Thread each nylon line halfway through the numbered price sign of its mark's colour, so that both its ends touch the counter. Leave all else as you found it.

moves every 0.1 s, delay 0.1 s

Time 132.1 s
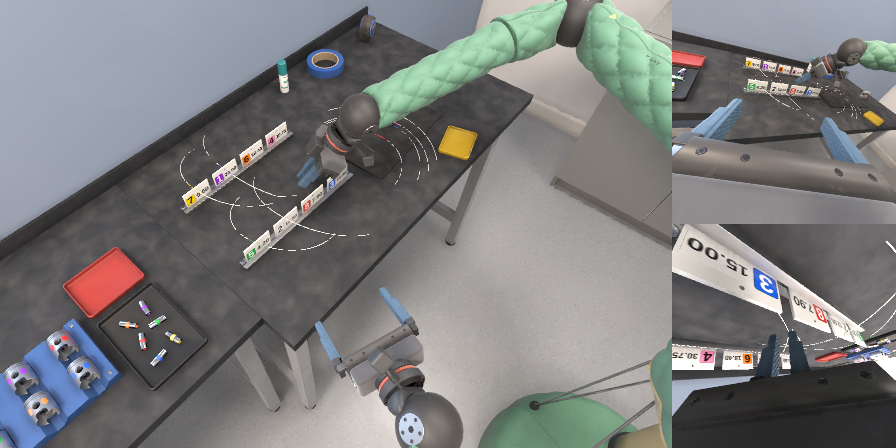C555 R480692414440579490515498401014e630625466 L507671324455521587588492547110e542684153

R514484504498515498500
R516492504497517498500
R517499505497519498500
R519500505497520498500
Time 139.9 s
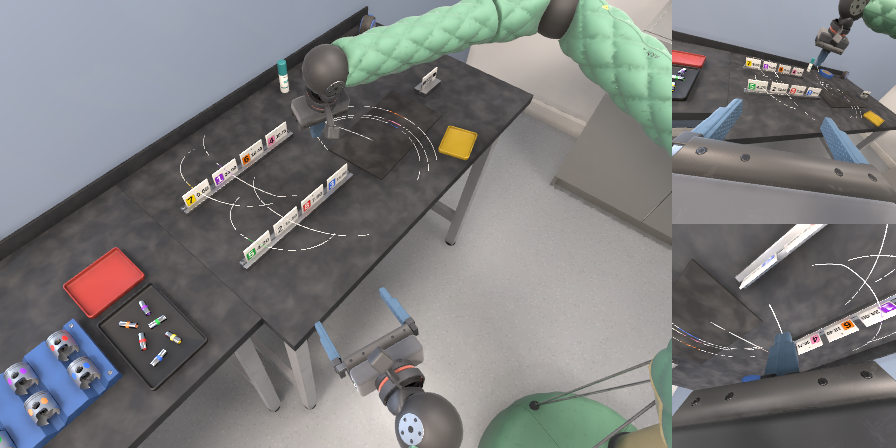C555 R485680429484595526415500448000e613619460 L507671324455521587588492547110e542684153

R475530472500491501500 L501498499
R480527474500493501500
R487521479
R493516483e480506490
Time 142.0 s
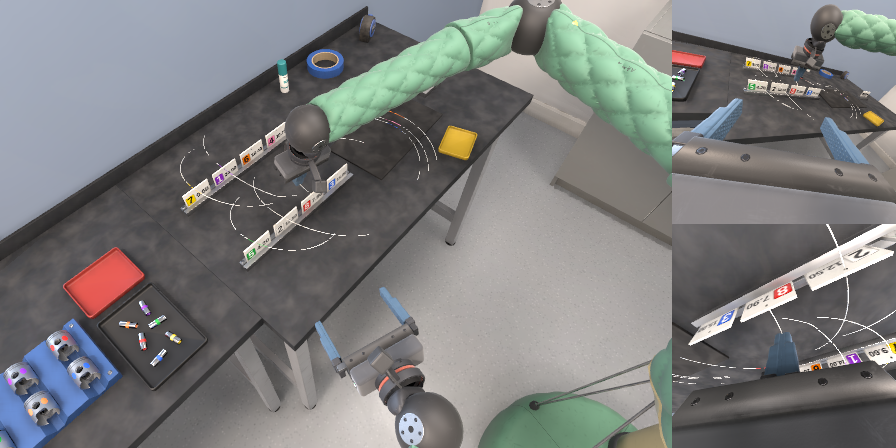C555 R478695412482596523421500438000e601623454 L507671324455521587588492547110e542684153

R505505492494488493500
R505505491493485491500
R505504491493484491500
R505502492492484491500e489502494
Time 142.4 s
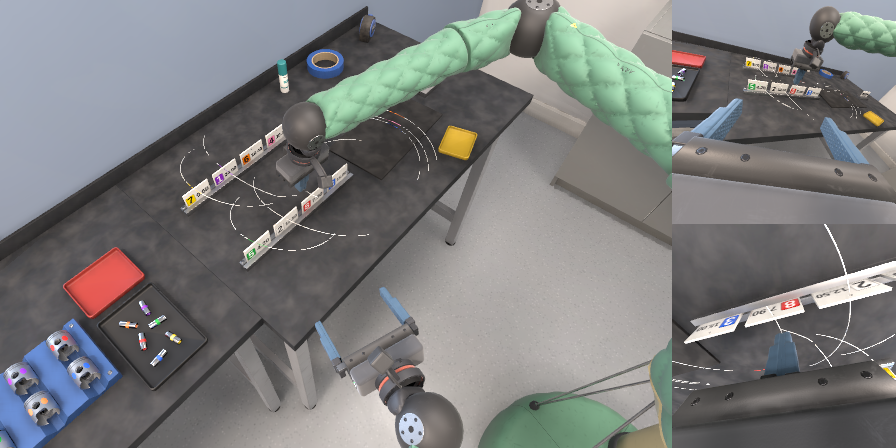C555 R480698409490599511435502424000e601625454 L507671324455521587588492547110e542684153

R506501492492484491500
R506500493492484491500
R505500494494487493500
R504499495496491495500
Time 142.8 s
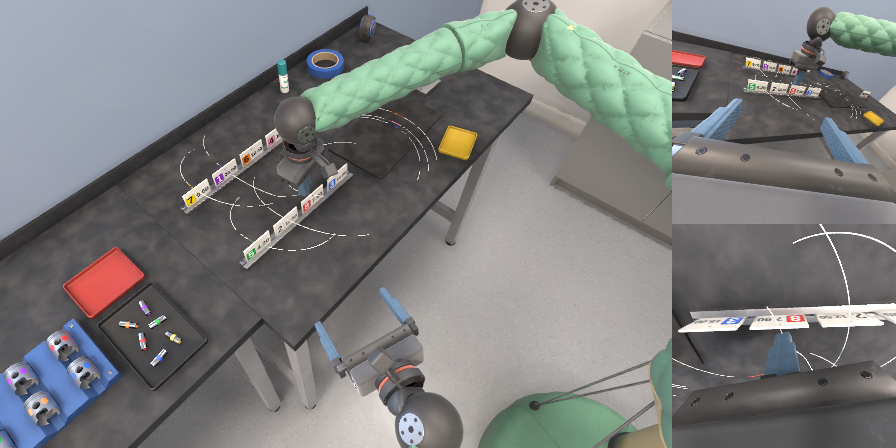C555 R482699407501600500453500412000e599626453 L507671324455521587588492547110e542684153

R503499497498495497500
hold
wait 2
R500498499500500500510
hold
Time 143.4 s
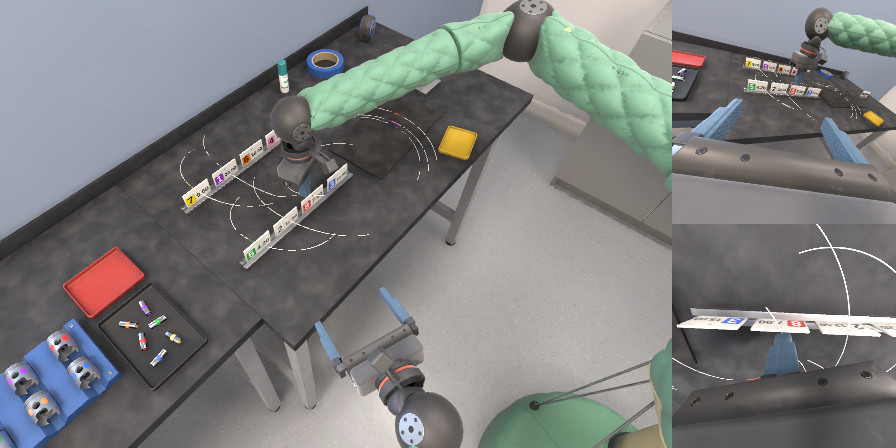C555 R483699406503600498457499410000e598626453 L507671324455521587588492547110e542684153

hold
hold
R501495499500500500528
R501491499
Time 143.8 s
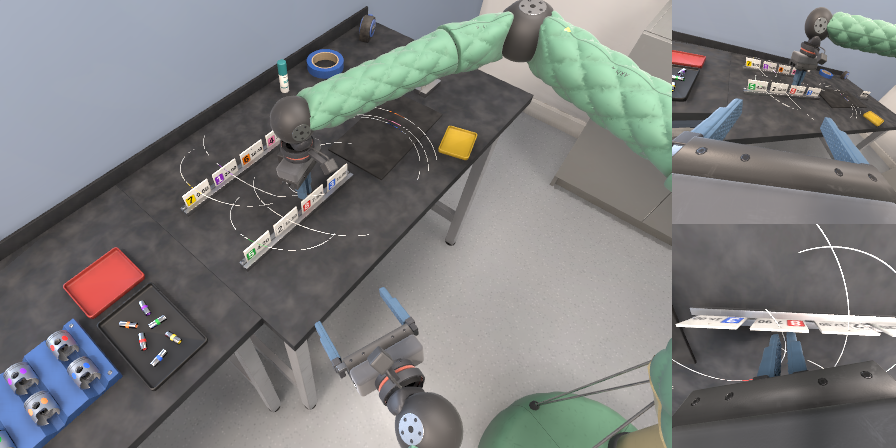C555 R482699406503600498457499410020e598626453 L507671324455521587588492547110e542684153

R501486499501501501513
R502482499502502502500
R505484497503504505500
R508489494505507508500
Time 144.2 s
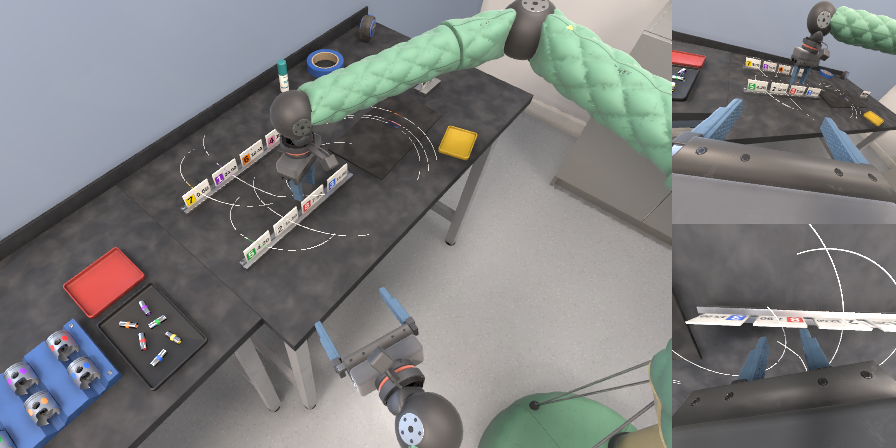C555 R483694406501600499455500411044e600624454 L507671324455521587588492547110e542684153

R511494492507510511500
R512496491509511512500e510496505
R513498491509511512500
R512498491508511512500
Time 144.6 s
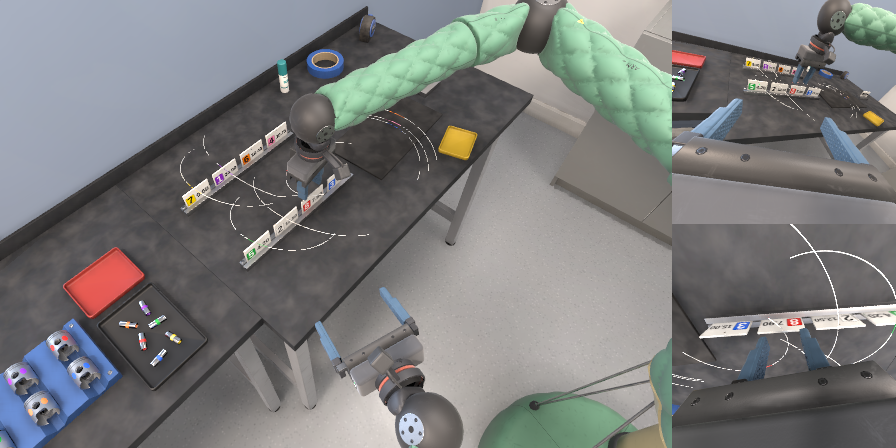C555 R487692403487599510443501418044e606622457 L507671324455521587588492547110e542684153

R511503493506509510500
R507510495504506507500
R504514498502503503500
R502513498
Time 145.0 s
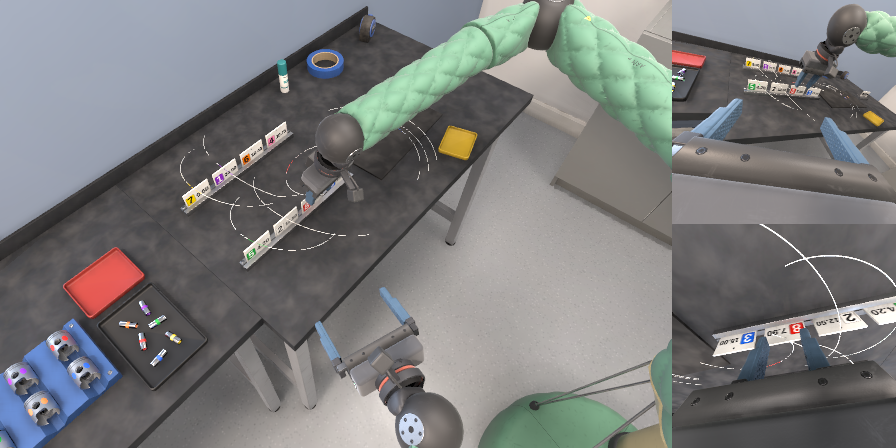C555 R490695401476595520434499424044e609624458 L507671324455521587588492547110e542684153

R501508499
hold
hold
hold
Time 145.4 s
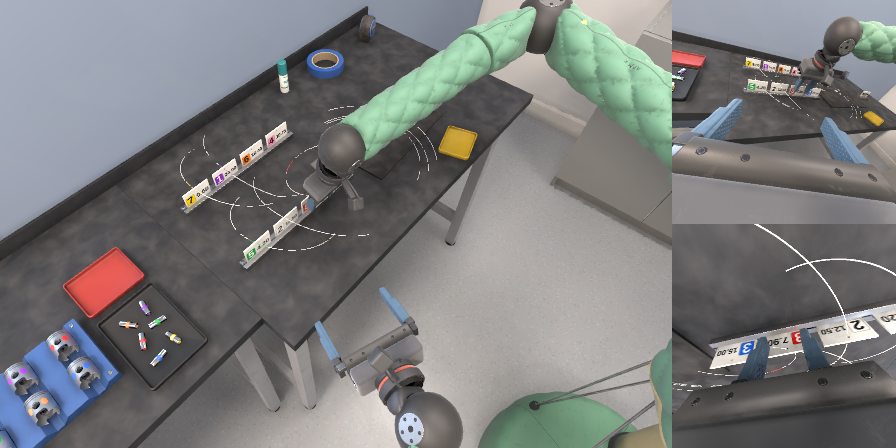C555 R490698401476595520434499425044e609625458 L507671324455521587588492547110e542684153

hold
R501498499501500500460
R501498499501500500460
R501498498500500500460
